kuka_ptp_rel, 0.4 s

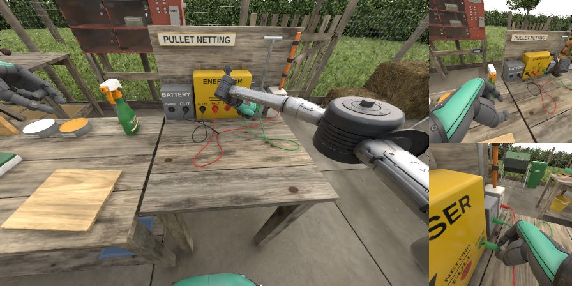R joints 99 15 -95 55 -135 90 -36, 735 -189 63, 50 0 -86, -2 -100 -1, 0, tips 13 39 124, 16 56 126, 6 44 68, -9 40 61, -21 40 55. L joints 32 74 8 102 106 -74 26, 508 335 250, -1 -64 -77, -100 4 -1, 11, tips 15 -28 125, 15 -66 125, 6 -43 74, -10 -40 66, -21 -39 60. Torso joints 174. Base. Head -5 32. Camera 179 -8 421, 71 -7 -70, -9 -100 2

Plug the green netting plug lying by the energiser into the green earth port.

R: PTP_REL {A1 -0.10, A2 -2.04, A3 0.05, A4 -4.18, A5 0.10, A6 -1.49, A7 -1.53}
R: SET_thumb({thumb_x 0.6, thumb_y 3.9, thumb_z -2.6})
R: SET_index({index_x 0.7, index_y -4.7, index_z -2.2})
R: SET_middle({middle_x 0.1, middle_y 0.2, middle_z -4.6})
R: SET_ring({ring_x -0.4, ring_y 0.4, ring_z -2.6})
R: SET_little({little_x -0.5, little_y -0.2, little_z -1.6})
L: PTP_REL {A1 -0.18, A2 0.01, A3 0.25, A4 0.12, A5 -0.01, A6 -0.02, A7 0.07}
